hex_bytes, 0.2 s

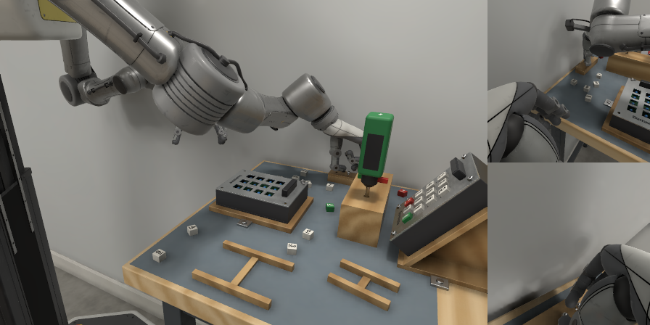R 267 318 760, 10 99 0, 99 -10 4, 3, tips 17 37 122, 19 65 124, 7 47 80, -11 43 71. L -112 251 810, 14 81 -57, -95 -6 -32, 104, tips 9 10 133, 25 -112 135, 6 -113 135, -11 -113 131. Base. Camera 1230, 0 36 93, 100 -1 0

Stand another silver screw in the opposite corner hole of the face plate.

7FF7FB814800800800F8E800800800800800800800800800800800800800800800800800800000800800800800800800800800800800800800800800800
